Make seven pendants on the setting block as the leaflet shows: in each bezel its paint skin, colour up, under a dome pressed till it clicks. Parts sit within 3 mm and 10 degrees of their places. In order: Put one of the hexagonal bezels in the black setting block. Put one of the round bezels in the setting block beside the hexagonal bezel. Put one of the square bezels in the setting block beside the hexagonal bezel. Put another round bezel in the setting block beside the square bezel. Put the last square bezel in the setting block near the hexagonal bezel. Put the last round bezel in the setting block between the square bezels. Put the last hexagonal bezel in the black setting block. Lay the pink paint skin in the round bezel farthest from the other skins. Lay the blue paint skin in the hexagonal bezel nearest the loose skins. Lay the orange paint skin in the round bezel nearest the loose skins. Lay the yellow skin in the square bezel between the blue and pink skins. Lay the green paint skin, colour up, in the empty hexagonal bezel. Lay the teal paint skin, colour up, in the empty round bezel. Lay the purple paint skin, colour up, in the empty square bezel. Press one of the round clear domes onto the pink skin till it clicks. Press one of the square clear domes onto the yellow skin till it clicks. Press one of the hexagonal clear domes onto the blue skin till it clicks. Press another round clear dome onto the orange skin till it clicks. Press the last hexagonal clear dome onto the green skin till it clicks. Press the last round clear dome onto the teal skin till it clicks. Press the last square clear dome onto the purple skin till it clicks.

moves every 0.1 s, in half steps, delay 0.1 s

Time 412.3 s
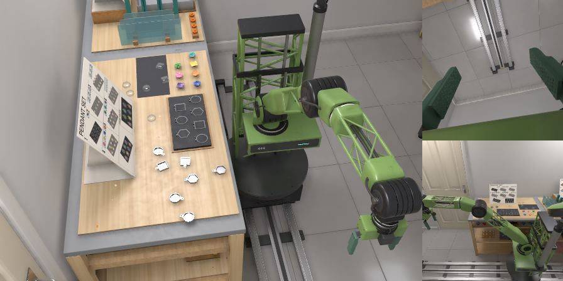C549 R600787399500600500600500510104e581746511

hold
R500498500
R500490500e500490500
R500480500e500480500
R500472500e500470500
R500466500e500462500
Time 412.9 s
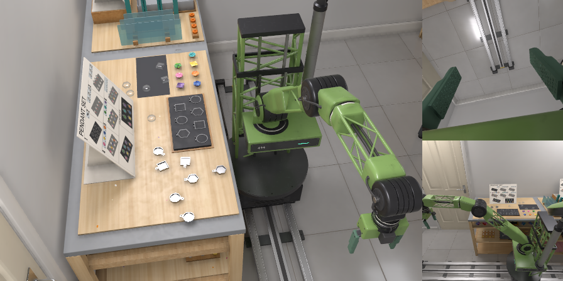C549 R600785399500600500600500510104e581744511

R500456500e500458500
R500448500e500460497
R500450500e500462497
R500456500e500462500
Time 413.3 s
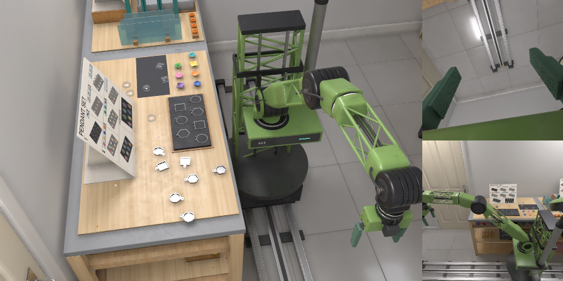C549 R600775399500600500600500510104e581736511

R500460500e500460500
R500462500e500458500
R500460500e500458500
R500458500e500458500
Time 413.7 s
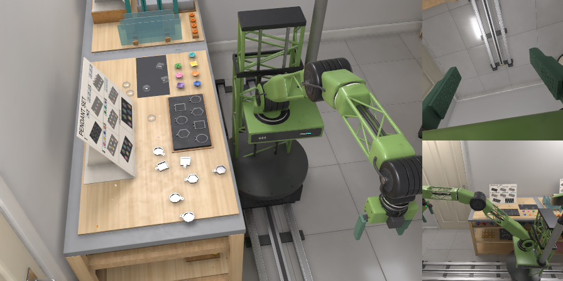C549 R600765399500600500600500510104e581727511

R500460500e499458501
R500460500e500458500
R500458500e500458500
R500460500e500458500
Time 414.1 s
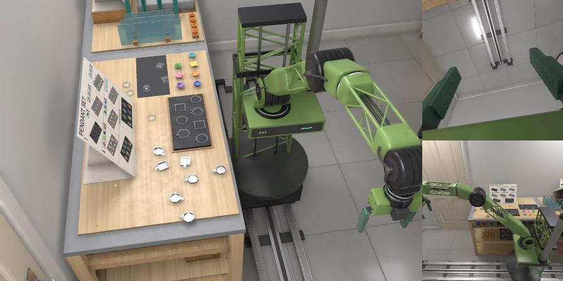C549 R600756399500600500600500510104e581718511

R500460500e500458500
R500458500e500458500
R500458500e500458500
R500458500e500458500
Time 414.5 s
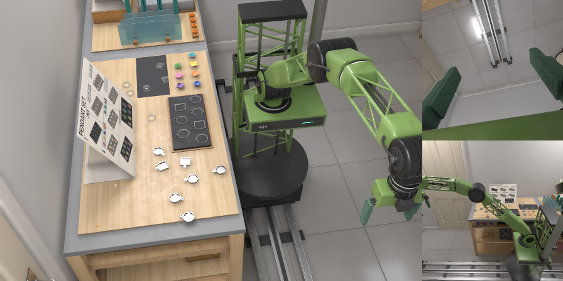C549 R600747399500600500600500510104e581708511

R500460500e500458500
R500460500e500458500
R500458500e500458500
R500458500e500458500
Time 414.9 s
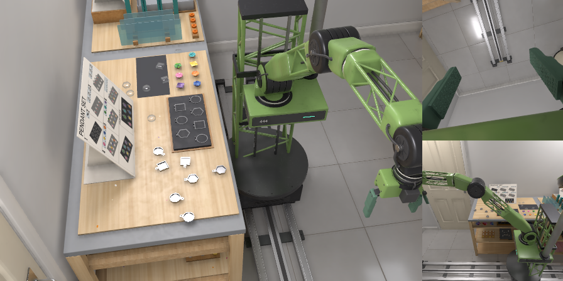C549 R600737399500600500600500510104e581699511

R500460500e500458500
R500460500e500458500
R500462500e499458501
R500470500e498456504
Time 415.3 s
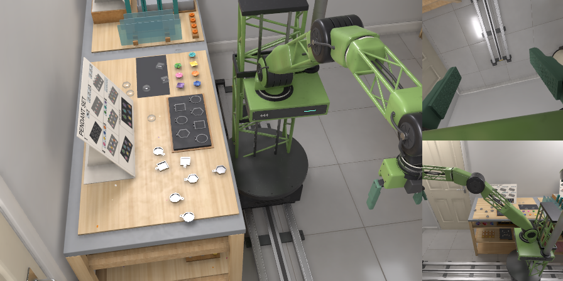C549 R600728399500600500600500510104e581690511

R500480500e500466503
R500488500e499484501
hold
hold
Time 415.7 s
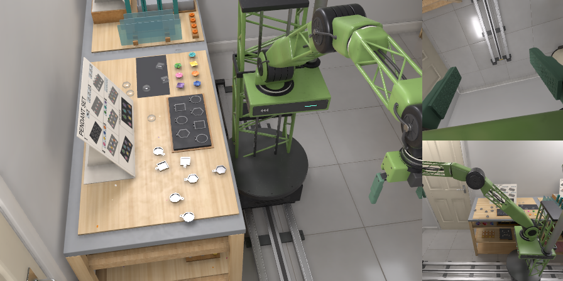C549 R600724399500600500600500510104e581682511

R499512501500512500500
R496532501500528500500
R493554501500550500500
R491572502500570500500
